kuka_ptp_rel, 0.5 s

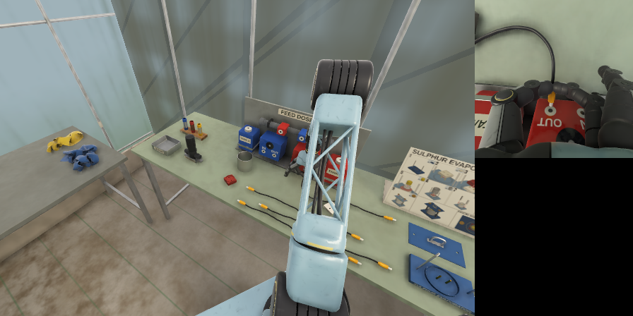R joints 37 43 -5 99 5 35 -82, 585 -467 907, 3 -4 -100, 80 60 0, 0, tips 0 -13 160, 30 91 178, 0 7 163, -30 91 178. Torso joints 544. Base. Head -23 41. Camera 18 170 1704, 70 -30 -65, -39 -92 0

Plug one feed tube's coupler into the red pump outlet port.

PTP_REL {A1 0.07, A2 -0.72, A3 -0.02, A4 0.16, A5 0.15, A6 0.10, A7 0.27}
SET_thumb({thumb_x 0.0, thumb_y -4.1, thumb_z 4.0})
SET_index({index_x 0.0, index_y 7.1, index_z -2.8})
SET_middle({middle_x 0.0, middle_y 7.0, middle_z 7.0})
SET_ring({ring_x 0.0, ring_y 7.0, ring_z -3.0})
